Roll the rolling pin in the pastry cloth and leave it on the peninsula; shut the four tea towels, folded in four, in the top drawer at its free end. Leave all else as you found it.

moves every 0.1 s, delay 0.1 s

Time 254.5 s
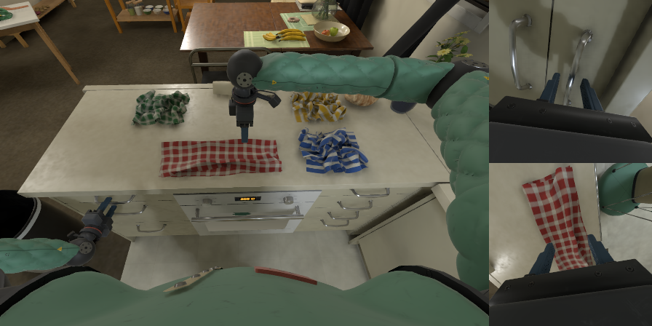C555 R499621365500600500502500400064e624570354 L359695335496531595499405531040e307570251 E500555

hold
hold
hold
hold
hold
hold
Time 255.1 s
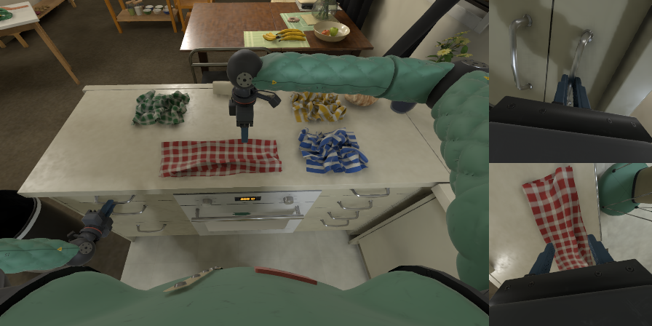C555 R499621365500600500502500400064e624570354 L359696334496531595500405531011e307570251 E500555

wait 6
L500499499
hold
hold
L500499498
L500499495
L500499492
L500499489
L501499487
L501499486
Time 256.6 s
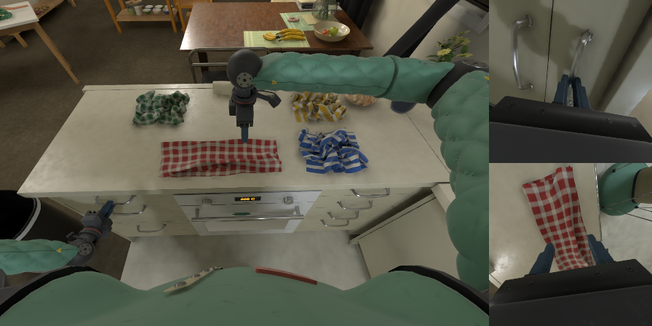C555 R499621365500600500502500400064e624570354 L359696333496531595500405531011e307570250 E500555

L501499483
L501499478
L501499473
L501499472500500500500
L500499473
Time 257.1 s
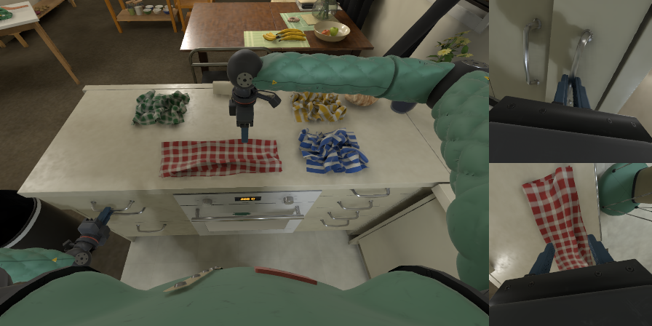C555 R499621365500600500502500400064e624570354 L360696324496531595500405531011e307569247 E500555

L500499474
L500499473
L500499474
L500499474
L500499474
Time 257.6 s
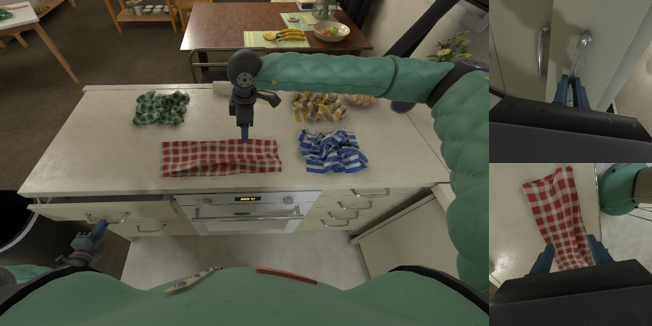C555 R499621365500600500502500400064e624570354 L360696312497531595500405531011e306568244 E500555

L500499473
L500499473
L500499474
L500499473
L500499474
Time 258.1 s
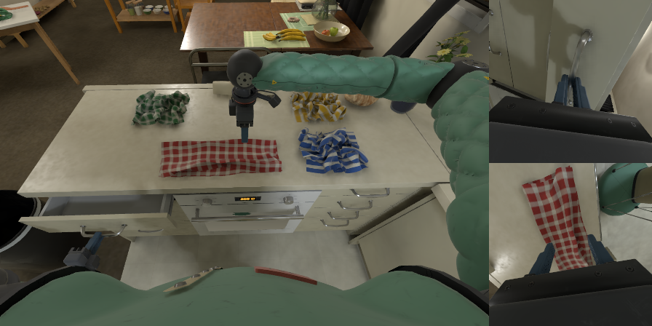C555 R499621365500600500502500400064e624570354 L361696299497531595500405531011e306567241 E500555

L500499474
L500499474
L500499473
L500499473
L500499473
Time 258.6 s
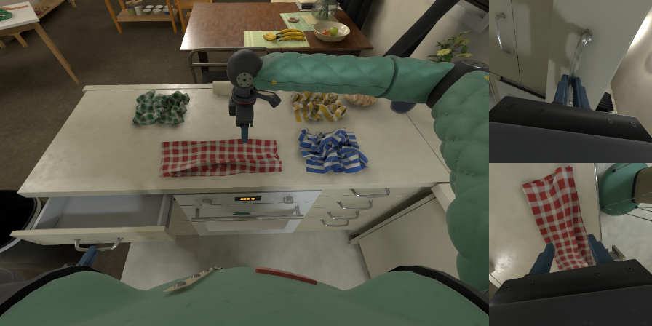C555 R499621365500600500502500400064e624570354 L361696288497531595500405531011e306568240 E500555

L500499473
L500499474
L500499474500498500500
L500499473
L500499475
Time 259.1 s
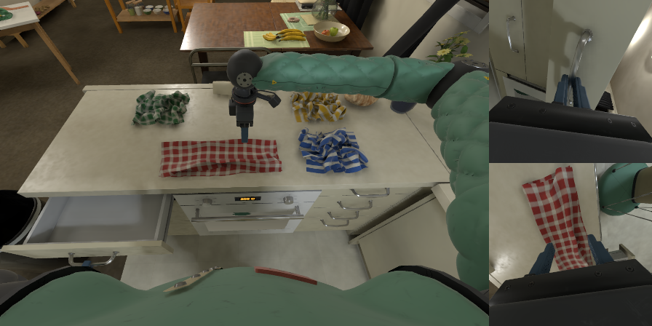C555 R499621365500600500502500400064e624570354 L362696276497531595500405531011e306569239 E500555

L500499480
L500499484
L500499486
L500499487
hold
